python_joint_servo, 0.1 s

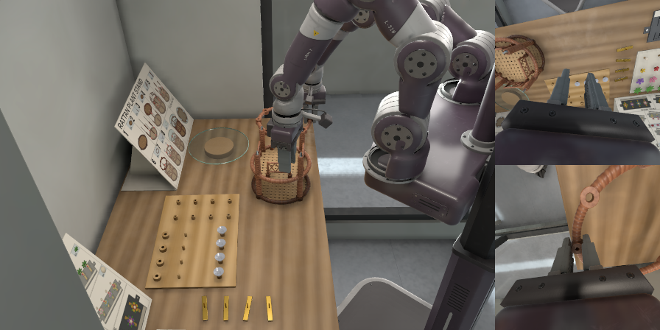R joints -2 59 24 63 0 32 50, 536 -170 106, 1 0 -100, 74 67 1, 20. L joints 20 -5 34 125 -1 27 1, 291 272 309, -1 0 -100, -34 94 0, 29. Torso joints 814. Base. Camera -238 949 1010, 54 -55 -63, -74 -67 -5
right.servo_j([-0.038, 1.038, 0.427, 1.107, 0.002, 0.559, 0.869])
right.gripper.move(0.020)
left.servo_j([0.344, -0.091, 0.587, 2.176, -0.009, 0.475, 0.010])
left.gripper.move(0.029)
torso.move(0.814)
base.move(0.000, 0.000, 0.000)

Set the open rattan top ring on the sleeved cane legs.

right.servo_j([-0.045, 0.902, 0.424, 1.192, 0.004, 0.622, 0.876])
right.gripper.move(0.000)
left.servo_j([0.344, -0.092, 0.587, 2.176, -0.008, 0.474, 0.008])
base.move(0.000, 0.000, 0.001)
